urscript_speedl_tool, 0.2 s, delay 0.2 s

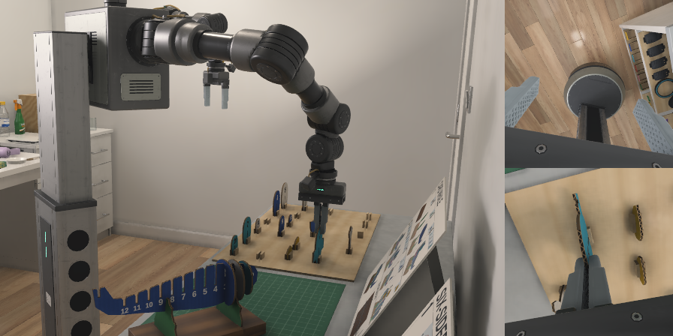R 183 427 1353, 0 100 0, -95 0 31, 3. L -131 183 2066, 0 100 0, 59 0 -81, 110. Base. Camera 515, 1 20 98, 100 -3 0

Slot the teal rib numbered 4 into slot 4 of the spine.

speedl(in_tool([0.112, 0.032, -0.150, 0.01, -0.01, -0.22]), a=5) # right
rq_move(255) # right
speedl(in_tool([0.000, 0.000, 0.000, 0.00, 0.00, 0.00]), a=5) # left
rq_move(0) # left
set_base([0.000, 0.000, 0.00])
